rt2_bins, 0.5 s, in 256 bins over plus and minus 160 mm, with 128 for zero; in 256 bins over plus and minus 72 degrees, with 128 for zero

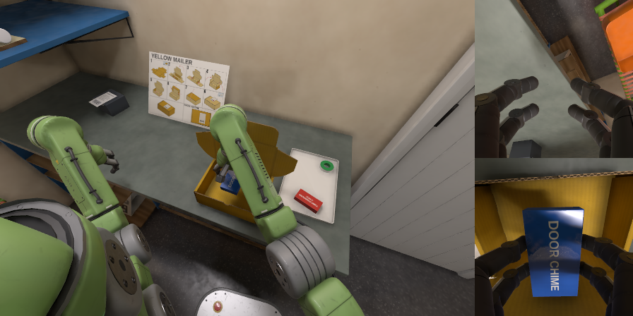R 470 117 924, 13 -2 -99, 16 99 1, 52, tips 19 -33 146, 18 35 146, -18 34 146, -18 -34 146. L 385 564 922, 23 27 -93, -76 64 0, 36, tips 18 26 146, 18 -26 146, -18 -26 146, -18 26 147. Base. Head 14 50. Camera 108 21 1464, 62 15 -77, 24 -97 0

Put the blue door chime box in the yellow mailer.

0 131 144 125 127 131 130 180 128 128 128 128 128 128 128 128 128 128 128 128 128 128 128 128 128 128 182 128 128 128 128 128 128 128 128 128 128 128 128 128 128 128 128 128
